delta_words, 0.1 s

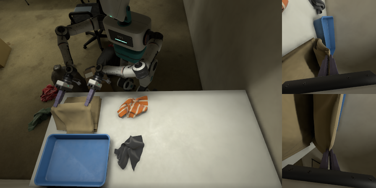R -625 877 408, -37 35 -86, 1 -93 -38, 6. L -412 877 410, -37 35 -86, 0 -93 -38, 6. Base. Camera 1869, -5 88 48, 100 5 0

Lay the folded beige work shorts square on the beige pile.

R down 6 away 14 tipaway 0 close 2 L down 7 away 14 tipaway 0 close 5 B500500500
